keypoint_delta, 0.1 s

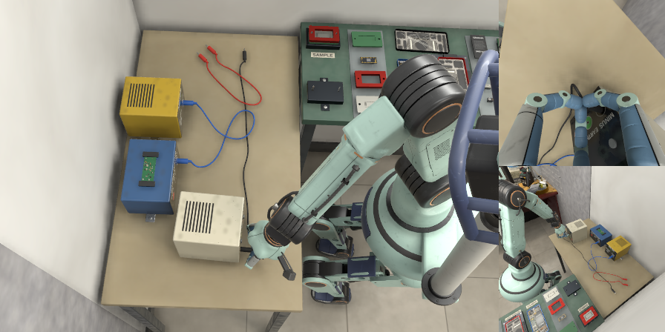R 45 1155 309, -26 97 0, -96 -26 3, 2, tips 0 -8 132, 9 5 133, -9 3 133. Base. Camera 1995, 2 91 42, 100 -3 0

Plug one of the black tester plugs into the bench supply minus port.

R502500500495499500504501500t500501499i493496496m506498496 B500500500
